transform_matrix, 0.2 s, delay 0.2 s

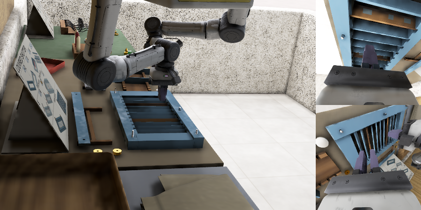R 379 -138 953, -62 22 -76, -71 25 65, 12. L 200 -53 894, 0 0 -100, 33 94 0, 0. Base. Camera -989 774 1412, 77 -53 -36, -53 -84 9
right matrix: -0.332 -0.715 -0.616 0.379 -0.943 0.250 0.219 -0.138 -0.003 0.653 -0.757 0.953; gripper: 0.012
left matrix: -0.944 0.330 0.002 0.200 0.330 0.944 -0.005 -0.053 -0.003 -0.004 -1.000 0.894; gripper: 0.000
base: 0.000 0.000 0.000

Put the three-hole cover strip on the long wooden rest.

right matrix: -0.332 -0.715 -0.616 0.379 -0.943 0.249 0.219 -0.138 -0.003 0.653 -0.757 0.953
left matrix: -0.944 0.329 0.002 0.184 0.329 0.944 -0.004 -0.091 -0.003 -0.003 -1.000 0.892; gripper: 0.040
